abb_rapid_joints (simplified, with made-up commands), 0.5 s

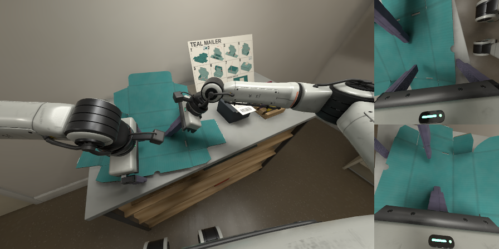R joints 85 36 -92 100 -85 51 -31, 494 3 20, 13 58 -81, 99 -2 15, 0. L joints 101 34 -99 130 -102 84 8, 385 101 37, 30 0 -95, -95 -2 -30, 128. Torso joints 250. Base. Head -10 46. Camera 148 -14 421, 69 -12 -72, -17 -98 0
T_ROB_R: MoveAbsJ [85.2,35.7,-92.3,99.7,-84.8,50.6,-31.1], v10, fine, tool0;
T_ROB_R: g_MoveTo 0.0;
T_ROB_L: MoveAbsJ [101.0,34.1,-98.9,130.1,-102.3,84.2,8.5], v10, fine, tool0;
T_ROB_L: g_MoveTo 128.0;
Set_torso [250.2];
Set_base [0.0,0.0,0.0];
Set_head [-10.0,45.9];

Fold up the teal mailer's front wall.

T_ROB_R: MoveAbsJ [84.7,35.3,-92.8,99.1,-85.0,50.6,-31.1], v20, fine, tool0;
T_ROB_L: MoveAbsJ [105.0,34.4,-95.1,124.3,-97.7,86.2,1.2], v150, fine, tool0;
Set_base [0.1,0.0,0.0];
Set_head [-9.9,45.9];
